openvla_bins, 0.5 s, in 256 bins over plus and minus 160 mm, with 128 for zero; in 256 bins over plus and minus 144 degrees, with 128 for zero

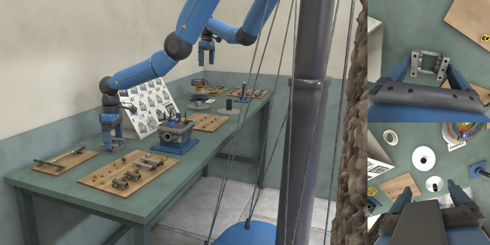R 128 -334 1810, 0 95 30, 60 -24 76, 94. L -280 75 1286, 1 95 31, -22 30 -93, 94. Base. Camera 484, 0 -95 -30

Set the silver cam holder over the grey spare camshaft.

128 128 128 128 128 128 255 127 128 129 128 128 128 255 128 128 128
